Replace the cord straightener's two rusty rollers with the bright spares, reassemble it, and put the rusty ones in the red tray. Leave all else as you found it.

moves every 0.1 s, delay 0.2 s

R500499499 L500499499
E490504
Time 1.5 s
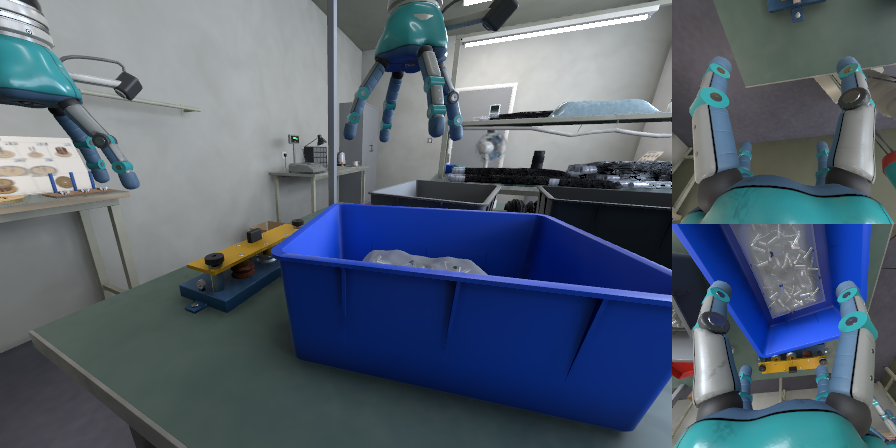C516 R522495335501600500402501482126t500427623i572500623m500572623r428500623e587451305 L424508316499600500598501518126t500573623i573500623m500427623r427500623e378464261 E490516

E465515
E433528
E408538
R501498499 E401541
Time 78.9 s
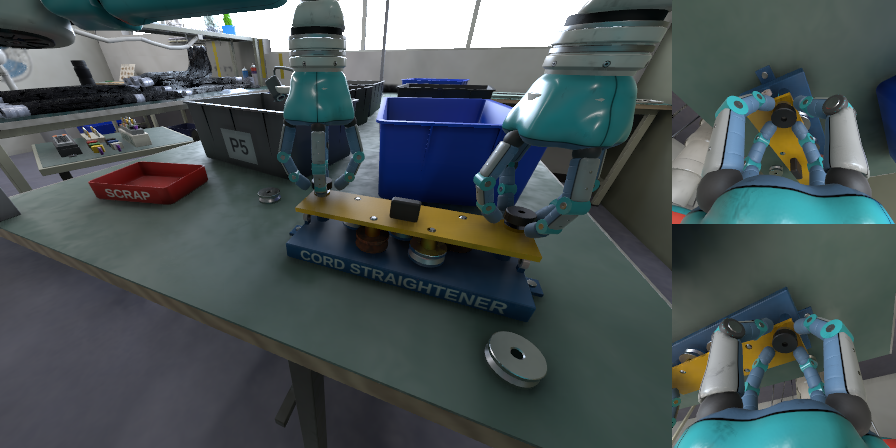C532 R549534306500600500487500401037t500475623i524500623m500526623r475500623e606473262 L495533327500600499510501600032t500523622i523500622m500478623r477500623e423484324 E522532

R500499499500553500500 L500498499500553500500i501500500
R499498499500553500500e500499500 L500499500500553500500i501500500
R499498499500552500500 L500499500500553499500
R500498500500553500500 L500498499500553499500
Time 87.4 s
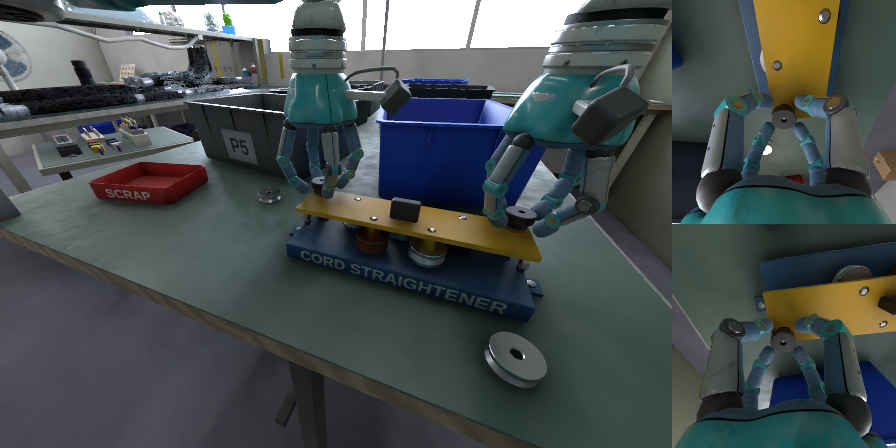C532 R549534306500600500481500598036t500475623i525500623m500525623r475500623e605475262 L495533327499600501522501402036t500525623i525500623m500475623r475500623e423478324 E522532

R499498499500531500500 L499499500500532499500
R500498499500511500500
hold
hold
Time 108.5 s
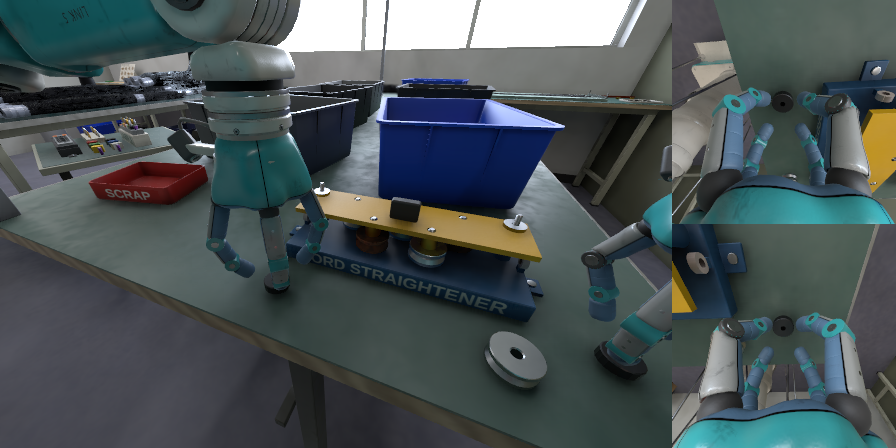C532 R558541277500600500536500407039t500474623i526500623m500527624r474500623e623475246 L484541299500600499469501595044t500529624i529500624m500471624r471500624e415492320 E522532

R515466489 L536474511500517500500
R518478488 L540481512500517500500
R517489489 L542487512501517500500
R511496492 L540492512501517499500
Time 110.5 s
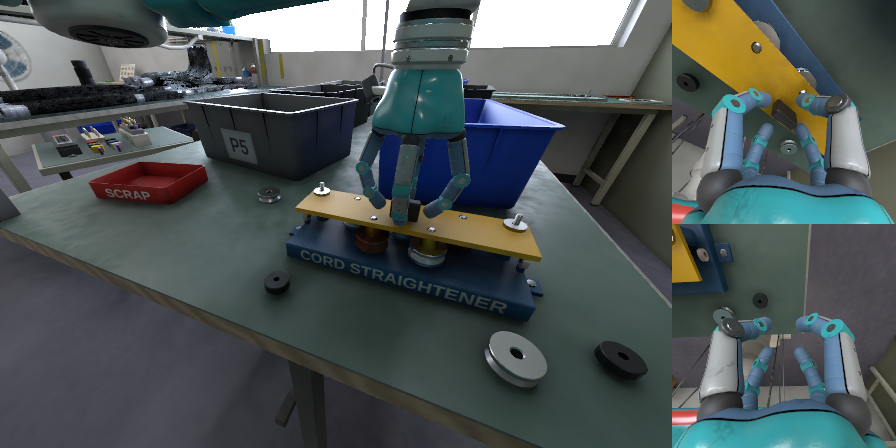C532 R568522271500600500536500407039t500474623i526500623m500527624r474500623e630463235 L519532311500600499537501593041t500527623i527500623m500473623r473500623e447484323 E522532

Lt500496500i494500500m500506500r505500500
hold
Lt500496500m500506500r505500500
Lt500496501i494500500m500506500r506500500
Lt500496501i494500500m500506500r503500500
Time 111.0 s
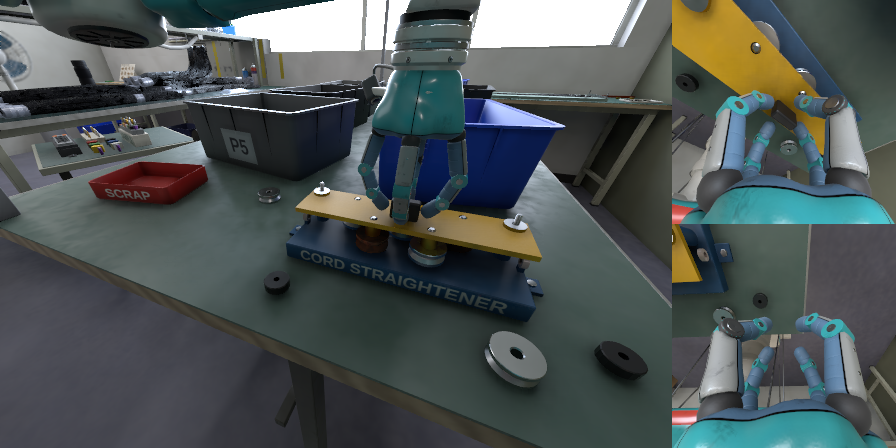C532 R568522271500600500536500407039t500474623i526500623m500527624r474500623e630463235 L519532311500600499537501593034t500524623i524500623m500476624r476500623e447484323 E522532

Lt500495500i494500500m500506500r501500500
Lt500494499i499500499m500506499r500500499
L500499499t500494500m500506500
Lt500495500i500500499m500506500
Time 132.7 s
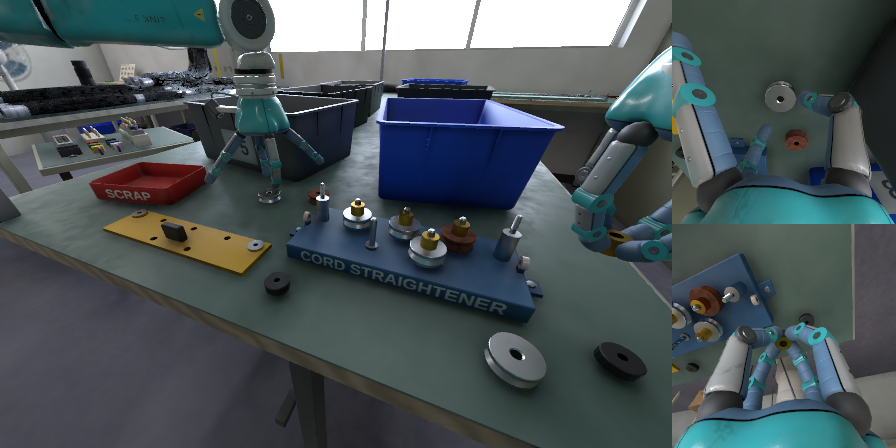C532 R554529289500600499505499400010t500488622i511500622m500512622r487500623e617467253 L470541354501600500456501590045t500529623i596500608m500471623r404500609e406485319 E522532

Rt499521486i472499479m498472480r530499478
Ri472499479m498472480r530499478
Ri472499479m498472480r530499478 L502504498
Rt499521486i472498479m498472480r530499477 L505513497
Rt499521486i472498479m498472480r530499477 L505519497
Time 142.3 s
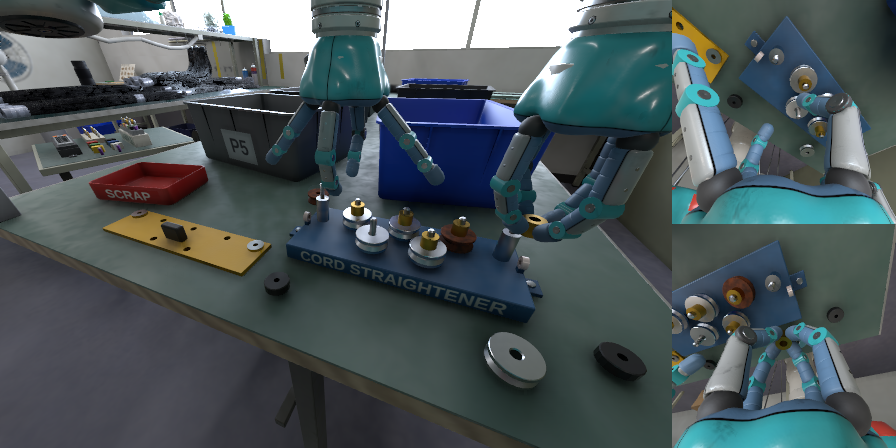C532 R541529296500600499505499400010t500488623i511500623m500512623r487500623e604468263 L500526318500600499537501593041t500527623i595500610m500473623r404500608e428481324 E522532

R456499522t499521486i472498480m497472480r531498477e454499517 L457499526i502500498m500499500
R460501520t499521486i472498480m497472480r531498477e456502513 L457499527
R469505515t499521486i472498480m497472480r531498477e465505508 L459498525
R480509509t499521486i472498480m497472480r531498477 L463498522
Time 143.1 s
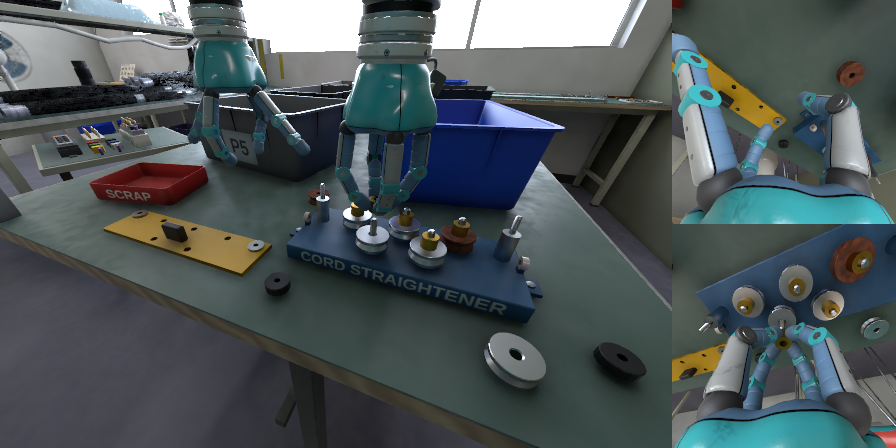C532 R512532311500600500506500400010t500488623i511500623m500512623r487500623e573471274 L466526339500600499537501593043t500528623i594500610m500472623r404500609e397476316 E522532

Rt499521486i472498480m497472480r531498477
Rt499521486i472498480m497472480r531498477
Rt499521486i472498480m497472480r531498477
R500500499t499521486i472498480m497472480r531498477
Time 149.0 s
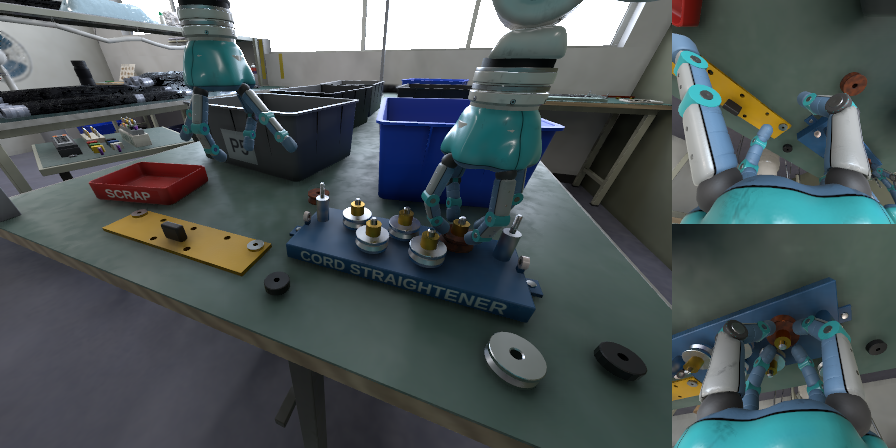C532 R538540311500600500506500400030t500479623i522500623m500522623r478500623e594475268 L463526341500600499537501593043t500528623i594500610m500472623r404500609e395475315 E522532

Rt500504500r504500500
Rt500504500i495500500m500495500
Rt500504500i495500500m500495500r504500500
Rt500504500i495500500m500495500r504500500
Rt500504500i495500500m500495500r504500500
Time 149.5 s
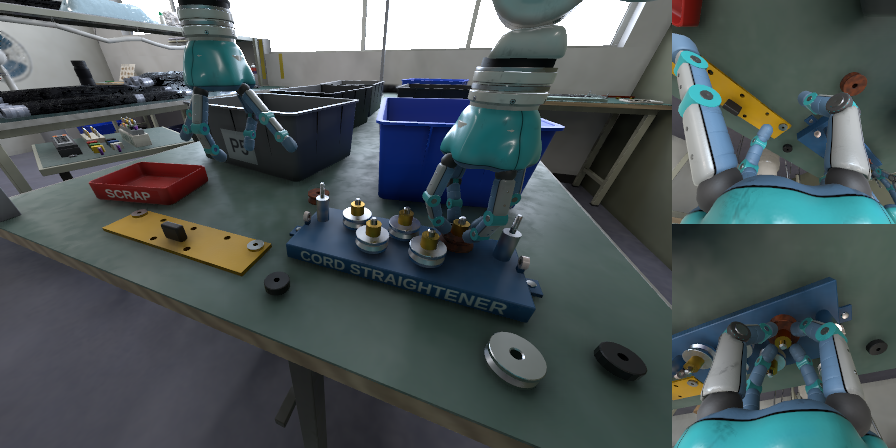C532 R538540311500600500506500400023t500482623i518500623m500518623r481500623e594475268 L463526341500600499537501593044t500529623i594500610m500472623r404500609e395475315 E522532

Rt500504500i495500500m500495500r504500500
Rt500504500i495500500m500495500r504500500
Rt500499500i499500500m500500499r502500500
Rt500508496i488500493m500487493r511500494
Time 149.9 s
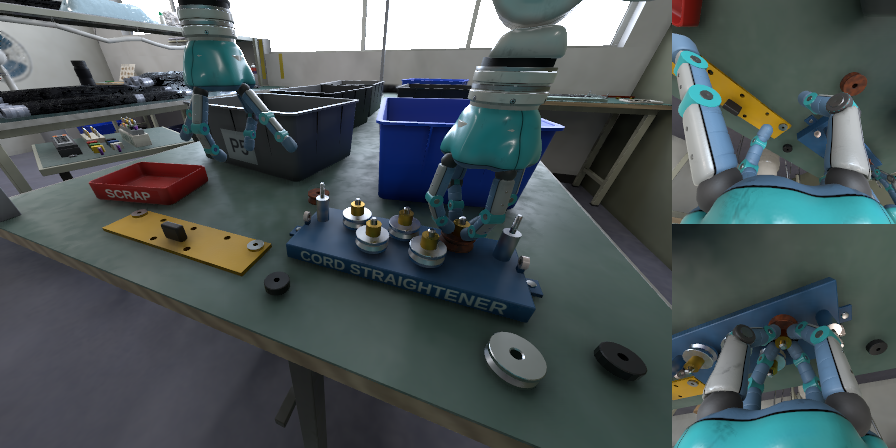C532 R538540311500600500506500400014t500486623i513500623m500514624r485500623e594475268 L463526341500600499537501593044t500529623i594500610m500472623r404500609e395475315 E522532

Rt500516490i477500484m500476484r522500486
Rt500522485i470500477m500469477r529500478
Rt500521486r528500479 L501499499
R499493499i472500479m500471479r528500480 L508499496
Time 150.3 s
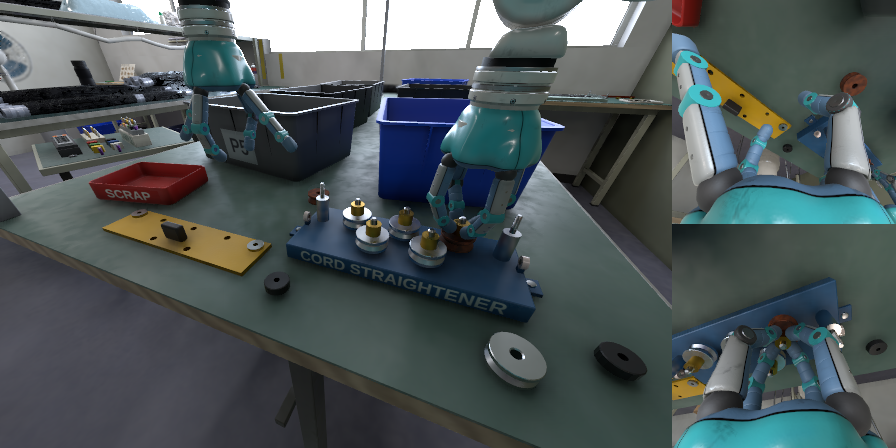C532 R538540311500600500506500400011t500488623i511500622m500512623r487500622e594475268 L463526341500600499537501593044t500529623i594500610m500472623r404500609e395475315 E522532

R499488499r527500481 L518499492
R500484499 L530498487
R500482499 L538498483
R500477499e501484500 L544498481
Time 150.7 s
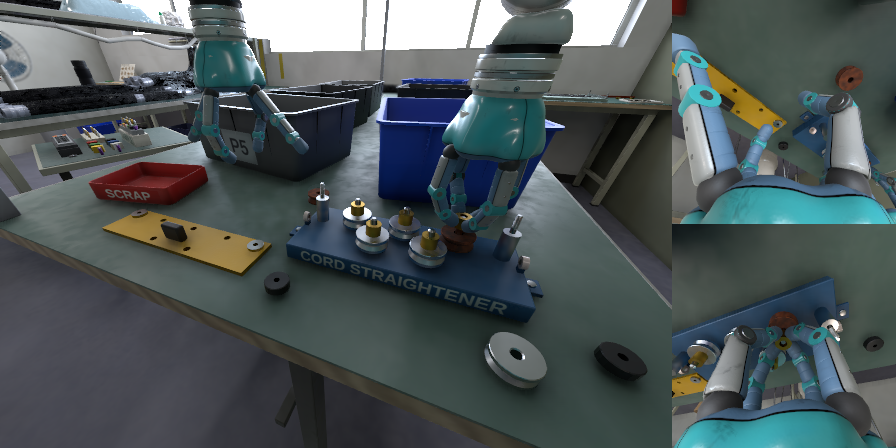C532 R537537311500600500506500400010t500488622i511500622m500512622r487500622e595474268 L468526339500600499537501593044t500529623i594500610m500472623r404500609e398476317 E522532

R502471500 L547499480
R509464500 L548499479
R517460500 L548499480
R529466501 L549498480
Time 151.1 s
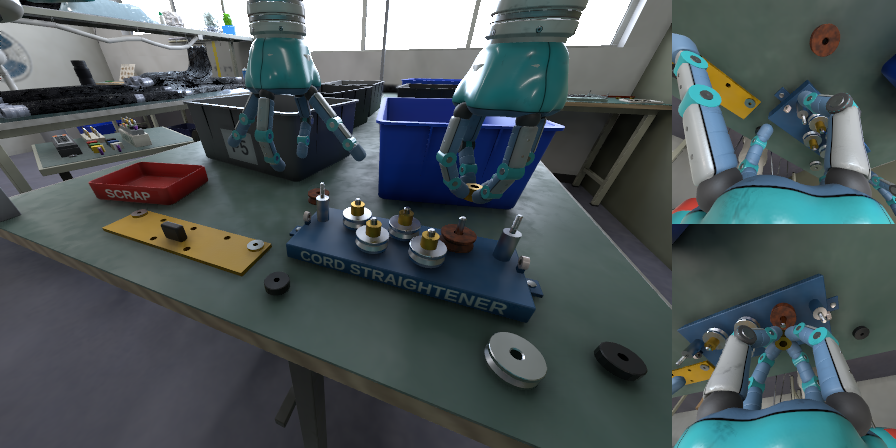C532 R538527311500600500506500400010t500488622i511500622m500512623r487500622e595468267 L487526331500600499537501593044t500529623i594500610m500472623r404500609e413479322 E522532

R540478503 L548498479
R547489507 L548498479
R549496511 L548499480
R546499518 L548499480
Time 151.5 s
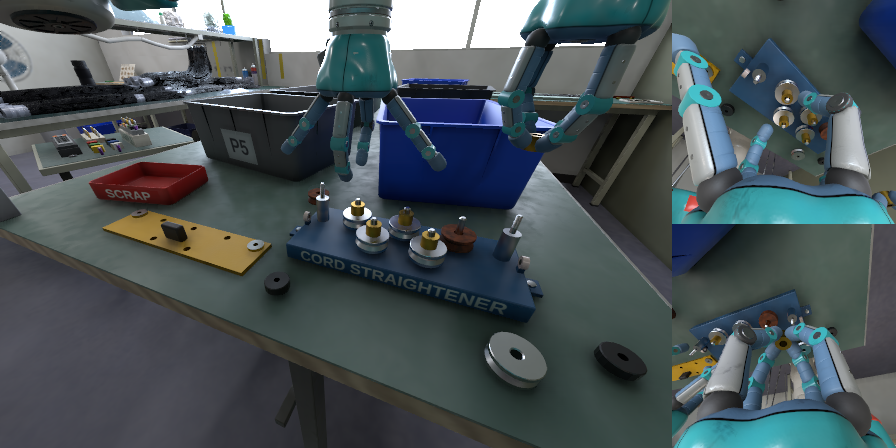C532 R552515313499600500506500400010t500488622i511500622m500512622r487500622e603462263 L508526323500600499537501593044t500529623i594500610m500472623r404500609e434481325 E522532

R543499524 L547500480
R539503529e497503502 L543505482
R535509530e490504508 L536510485
R526520525 L524513490
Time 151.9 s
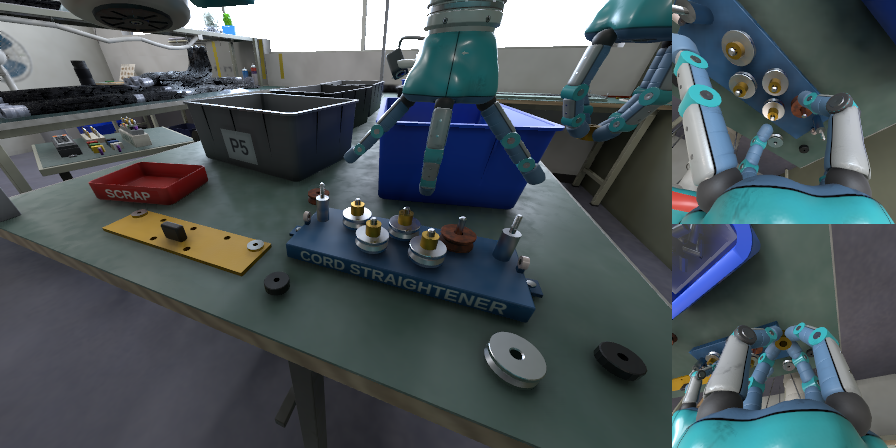C532 R572515322499600499506500400010t500488622i511500622m500512622r487500622e609463259 L528526315499600499537501593044t500529623i594500610m500472623r404500609e454480322 E522532

R516527516 L513513494
R508527507 L504508497
R503519503
R500510500 L499499499500499500500
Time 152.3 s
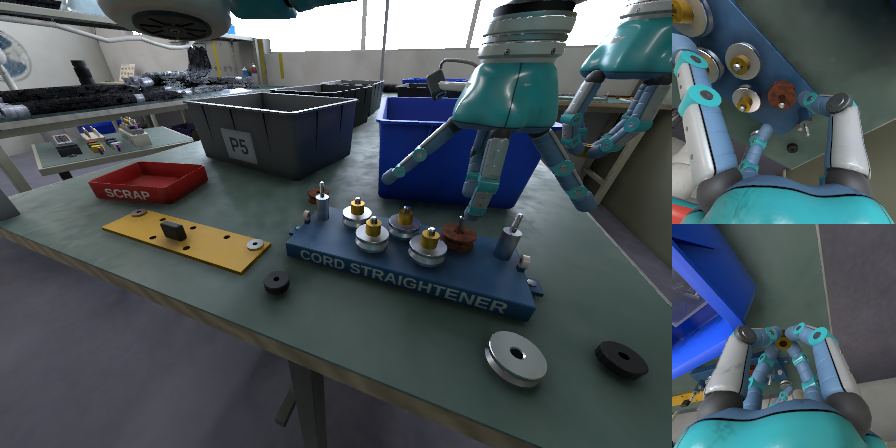C532 R582524331499600499506499400010t500488622i511500622m500512622r487500622e605467262 L538532311500600499537501593044t500529623i594500610m500472623r404500609e465482317 E522532

hold
hold
hold
L498506500
L496513500501501500500
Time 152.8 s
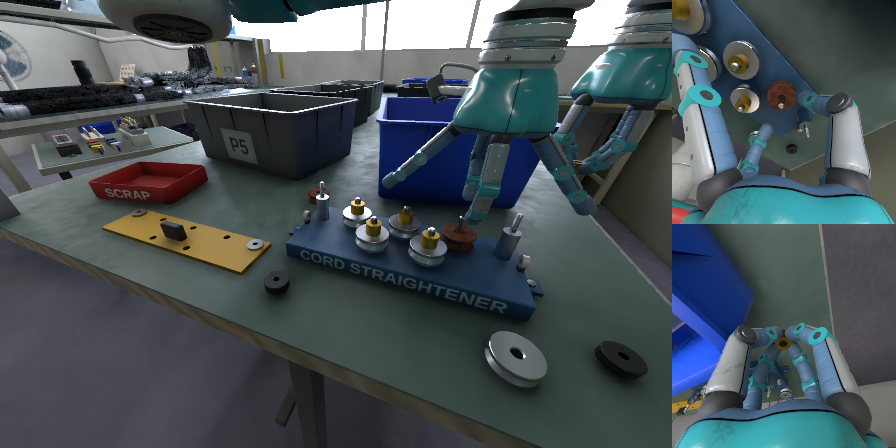C532 R582529331499600500506500400010t500488622i511500622m500512622r487500622e604470263 L538532311500600499536501593044t500529623i594500610m500472623r404500609e466483317 E522532

L496516500
L498516500
L500516499
L500513499
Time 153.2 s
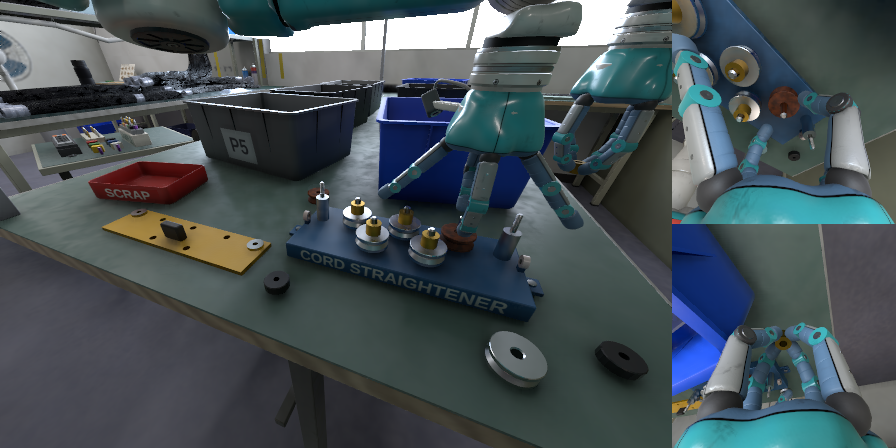C532 R582529331499600500506500400010t500488622i511500622m500512622r487500622e604470263 L537537311499600499537501593044t500529623i594500610m500472623r404500609e465485317 E522532

L499507499
hold
hold
hold
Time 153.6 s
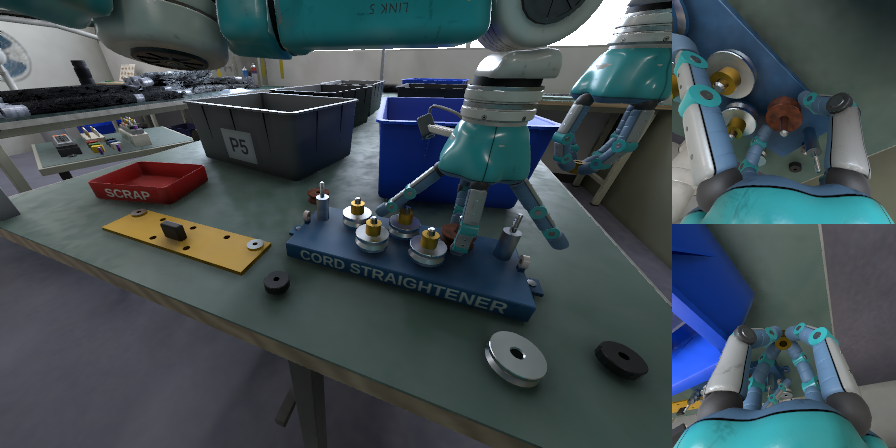C532 R582529331499600500506500400010t500488622i511500622m500512622r487500622e604470263 L537543311499600499537501593044t500529623i594500610m500472623r404500609e464488317 E522532

Lt500494500i502500498m500504501
hold
Lt500494500m500505500
Lt500499500m500506500
Lt500491496i501500499m500513495
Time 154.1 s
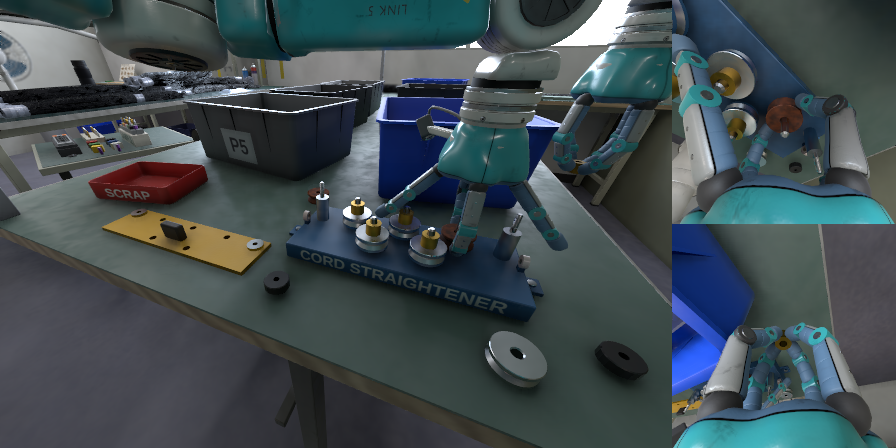C532 R582529331499600500506500400010t500488622i511500622m500512622r487500622e604470263 L536543311500600499537501593037t500525624i594500610m500474624r404500609e464488317 E522532

Lt500482492i499500501m500524488r503500503
Lt500476486i496500503m500532480r506500505
Lt500477487i495500504m500531481r506500505
L500495499t500476487i494500504r506500504
L501489499t500477488i495500504m500531481r505500504
L501483499i494500504r506500504
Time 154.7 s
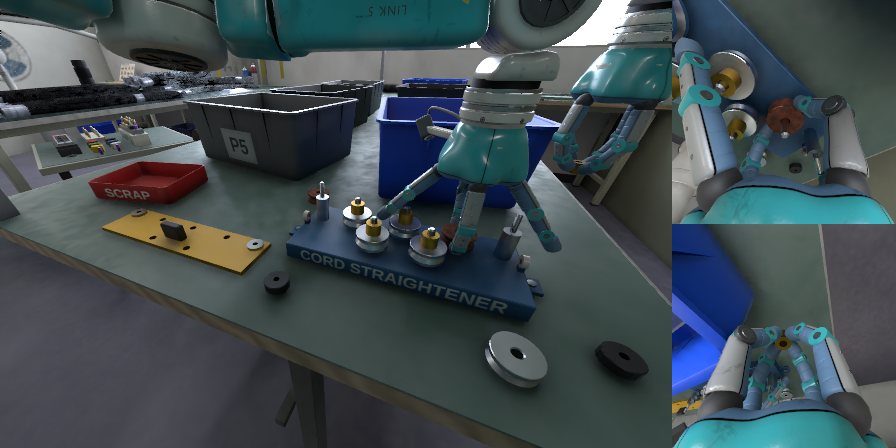C532 R582529331499600500506500400010t500488622i511500622m500512622r487500622e604470263 L536543311499600499537501593033t500523623i590500613m500477623r409500613e464488317 E522532

L500481499i495500503r506500504
L500480499i497500502r504500503
L501480499i497500501r504500502
L497480501500498500500
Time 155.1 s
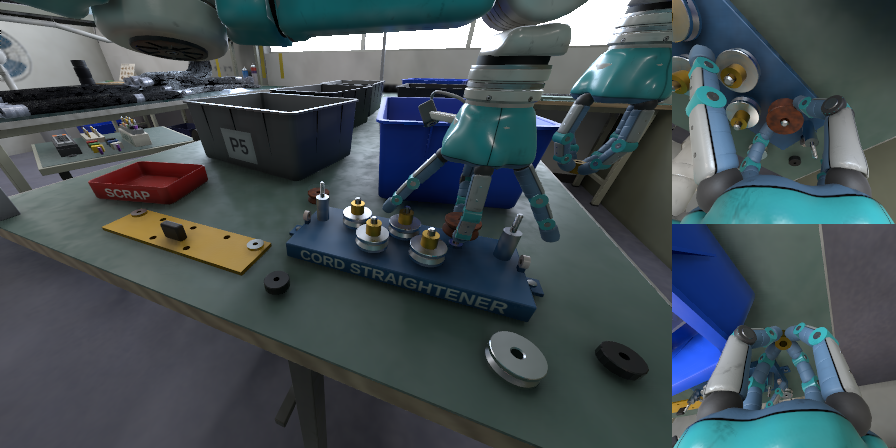C532 R582529331499600500506500400010t500488622i511500622m500512622r487500622e604470263 L536539311499600499537501593033t500523623i585500617m500476623r414500617e464486317 E522532

L489478506500493500500i498500501r501500500
L477482513500490500500i496500502r502500501
L465488521500488500500i495500502r504500502
L457495525499488500500
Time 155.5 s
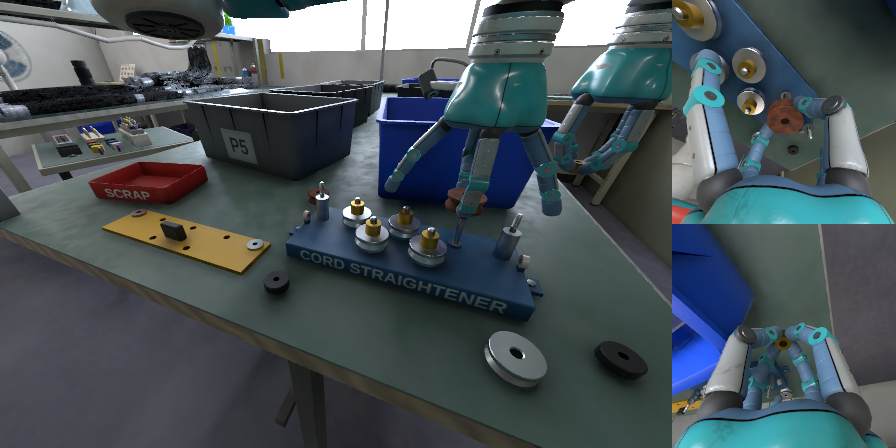C532 R582529331499600500506500400010t500488622i511500622m500512622r487500622e604470263 L535530313499600499533501594032t500522623i581500619m500476623r419500619e463482319 E522532

L454497528499487500500
L454498528500487500500
L454499528500488500500
L454500527500488500500
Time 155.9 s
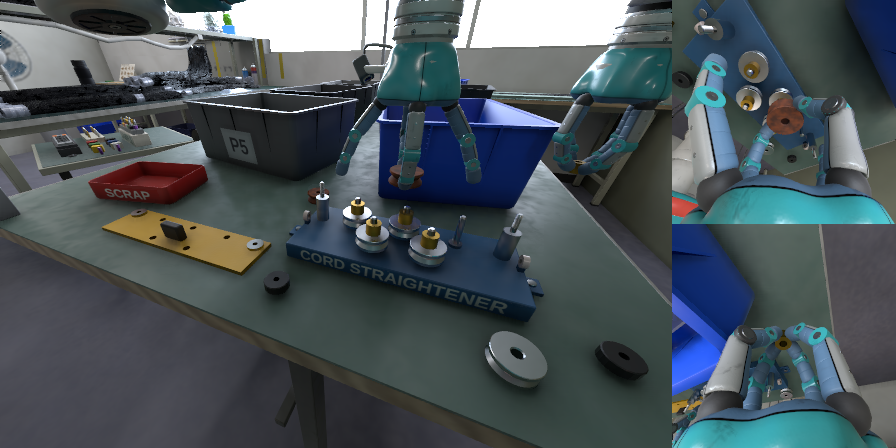C532 R582529331499600500506500400010t500488622i511500622m500512622r487500622e604470263 L518527323500600499516501599032t500522623i576500621m500476623r422500621e446481324 E522532

L454500527500488500500
L455502527500488500500
L455505528500488501500
L455508528500488501500
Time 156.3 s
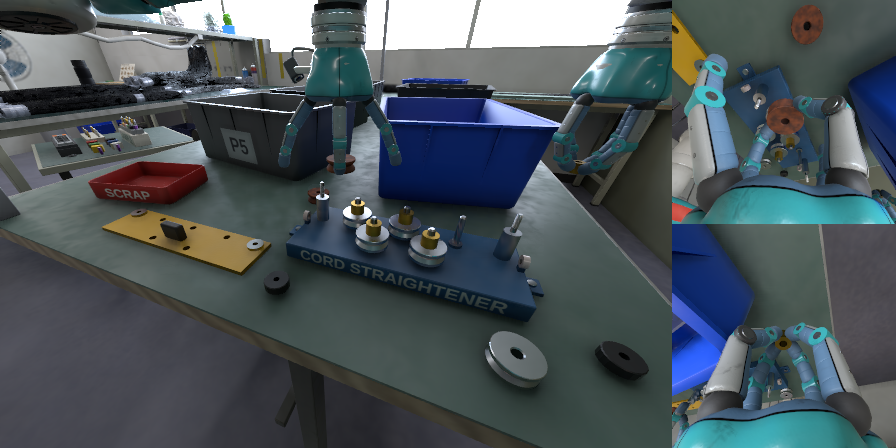C532 R582529331499600500506500400010t500488622i511500622m500512622r487500622e604470263 L498528335501600499497501600032t500522623i576500621m500476623r423500621e427481324 E522532

L456512527501488500500
L459519524501487500500
L464527521500487500500
L474531515500488500500
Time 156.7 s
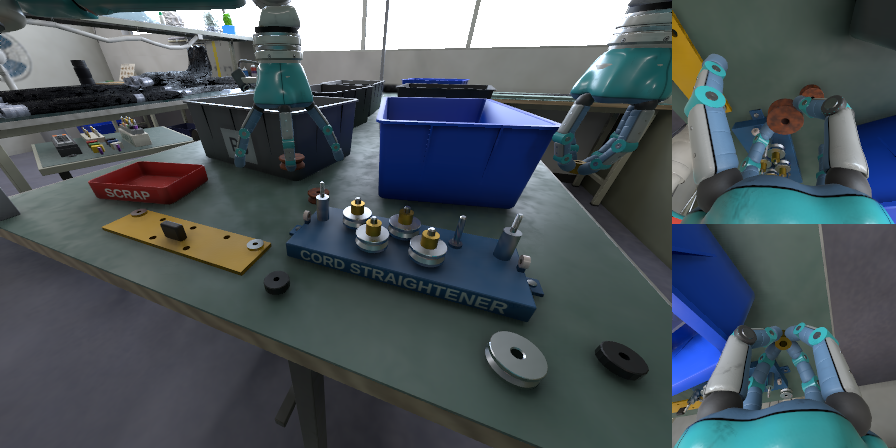C532 R582529331499600500506500400010t500488622i511500622m500512622r487500622e604470263 L482531346500600499482501598032t500522623i576500621m500476623r423500621e411481321 E522532

L486530508501490500500
L494524503501492501500
L498515500
L500507499500499500500
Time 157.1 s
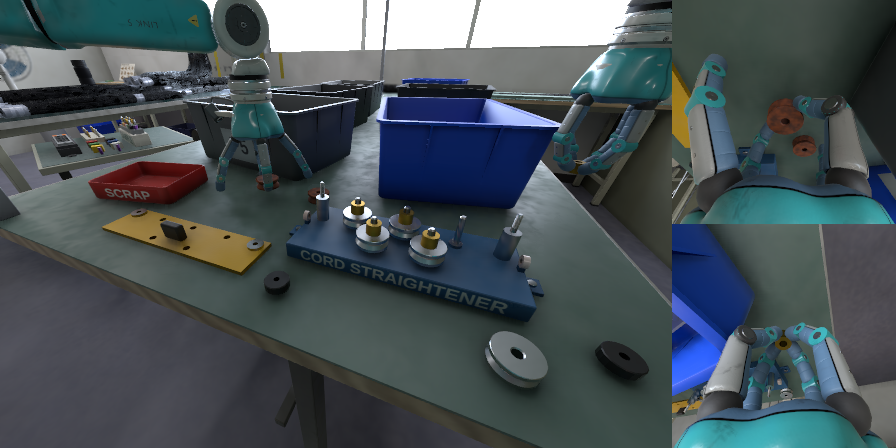C532 R582529331499600500506500400010t500488622i511500622m500512622r487500622e604470263 L468545354501600499463501593032t500522623i576500621m500476623r423500621e405486318 E522532

L500502499
hold
hold
Lt500488495m500518492r501500500
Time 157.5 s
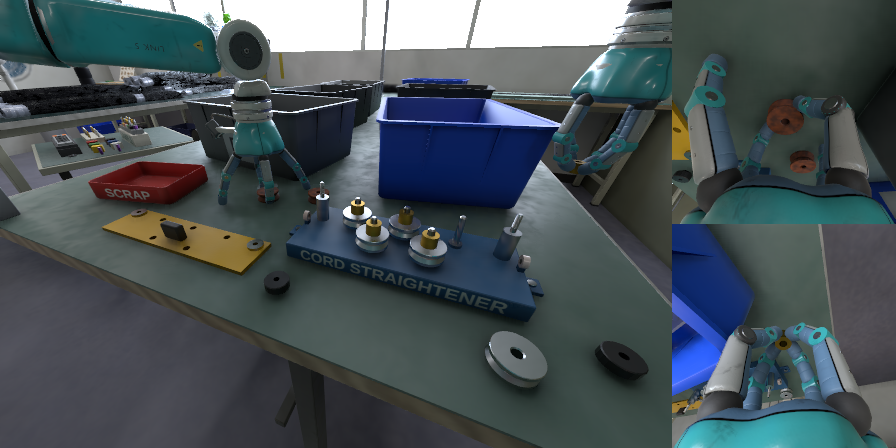C532 R582529331499600500506500400010t500488622i511500622m500512622r487500622e604470263 L468550354500600499459501591032t500522623i576500621m500477623r423500621e405488318 E522532

Lt500500501m500501500r499500500
Lt500501500m500499500r499500500
Lt500502500m500498500
Lt500503499m500497500r501500500
Lt500504500i501500499m500496500r500500499
Lt500503500r499500499
hold
Li501500500m500499500
hold
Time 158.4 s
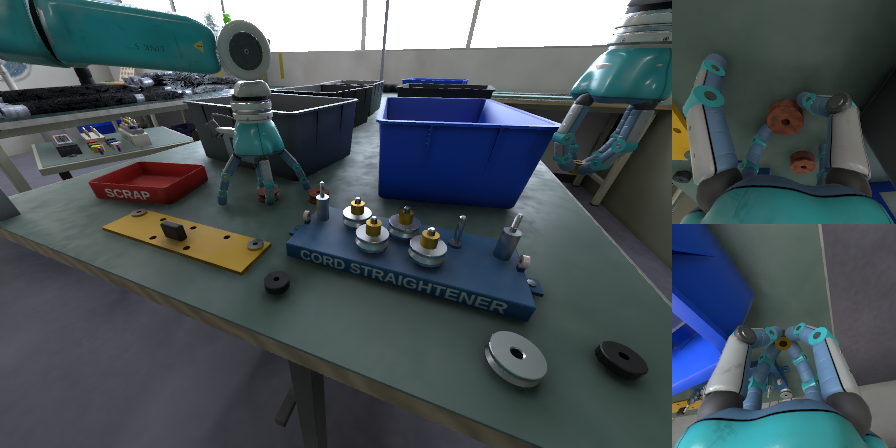C532 R582529331499600500506500400010t500488622i511500622m500512622r487500622e604470263 L468550354500600499459501591044t500528623i576500621m500471623r422500621e405488318 E522532

L500498499
Ri472499479r526499482
L500497500i504500498r496500498
L500496500i511500494r490500494
L500491499t500501500i514500492r489500493
L500483499i513500491r489500492
L503475494i509500493r491500493
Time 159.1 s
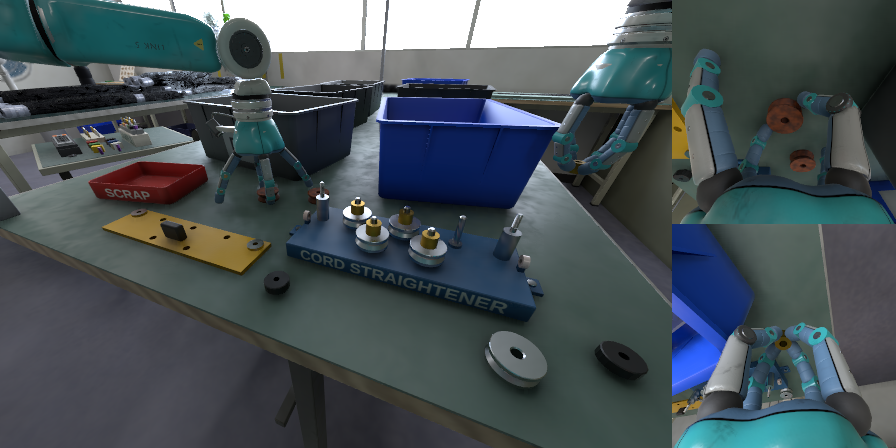C532 R582529331499600500506500400010t500488622i511500622m500512622r487500622e604470263 L468549354500600499459501591044t500529623i584500618m500471623r416500617e405488318 E522532

L509469485
L515471475500499500500r496500497
L522478464r497500498
L526487458499498500500
